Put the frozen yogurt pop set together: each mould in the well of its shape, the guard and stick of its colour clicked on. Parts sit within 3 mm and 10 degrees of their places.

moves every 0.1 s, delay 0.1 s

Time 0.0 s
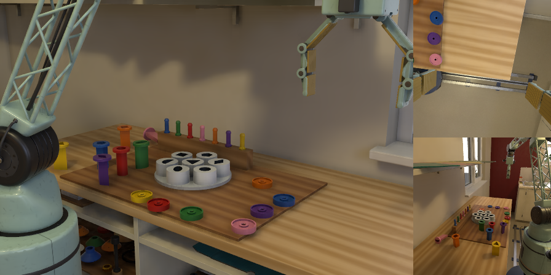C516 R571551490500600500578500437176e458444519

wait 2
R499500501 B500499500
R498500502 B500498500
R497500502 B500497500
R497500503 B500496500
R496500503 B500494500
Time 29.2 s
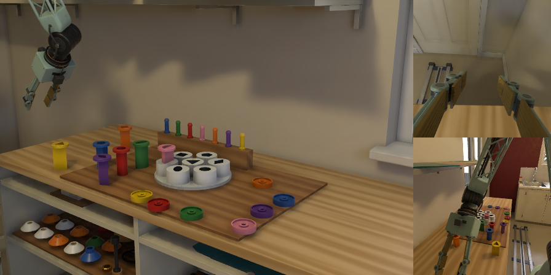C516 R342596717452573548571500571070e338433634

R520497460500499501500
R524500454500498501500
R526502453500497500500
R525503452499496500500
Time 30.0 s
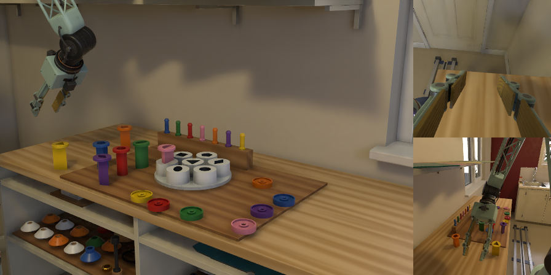C516 R361596681450571550569498573070e350434619

R526504453497496501500
R525504452497496501500
R526506452497496500500
R524506452498496500500
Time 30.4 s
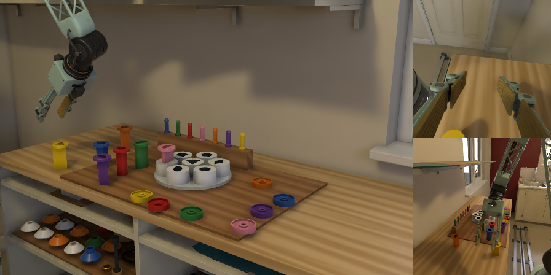C516 R372597662447570548566499575070e359436611

R524509454498496500500
R523514459
R518516467
R511517480
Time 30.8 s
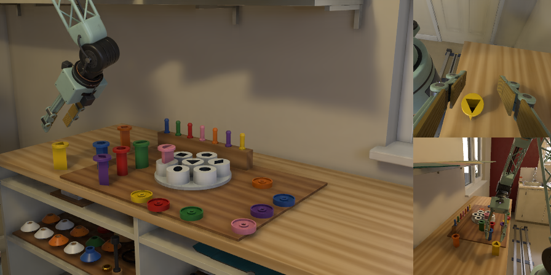C516 R381601644446570547565498576070e370440603

R504515491
R501510498
hold
hold
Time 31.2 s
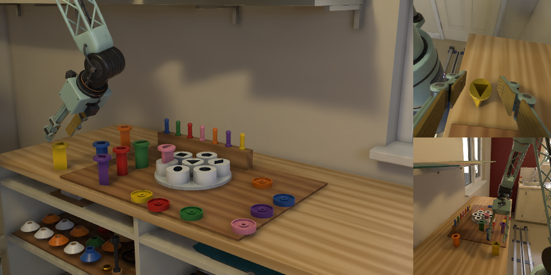C516 R383606640445570546564500577070e375442603

hold
R501506500
R501513500
R501518500500499500500
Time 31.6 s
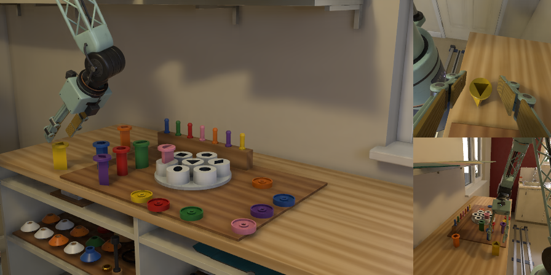C516 R383607640445571545563500577070e377443603

R500517500
R500514500
R500510500
R500505500
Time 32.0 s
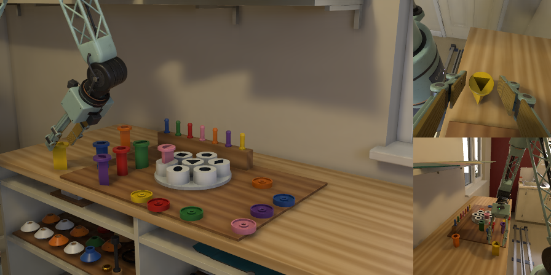C516 R384614640445570545563500578070e383447603

hold
hold
R500500500499500499470
hold
